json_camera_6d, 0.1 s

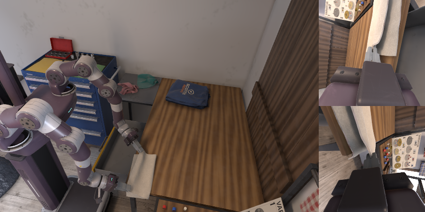R -165 433 1062, 87 38 32, 49 -61 -62, 4. L -116 276 1254, 64 74 -22, -50 61 62, 3. Base. Camera 1865, 3 -77 -64
{"right": {"position": [-0.165, 0.433, 1.062], "rotation": [0.033, -0.696, 0.718, 0.495, -0.613, -0.617], "gripper": 0.004}, "left": {"position": [-0.116, 0.276, 1.254], "rotation": [-0.591, 0.286, -0.754, -0.496, 0.608, 0.620], "gripper": 0.003}, "base": [0.000, 0.000, 0.000]}

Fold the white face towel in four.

{"right": {"position": [-0.167, 0.434, 1.062], "rotation": [0.034, -0.694, 0.719, 0.495, -0.613, -0.615], "gripper": 0.007}, "left": {"position": [-0.117, 0.277, 1.255], "rotation": [-0.592, 0.284, -0.754, -0.492, 0.614, 0.617], "gripper": 0.001}, "base": [0.000, 0.000, 0.000]}
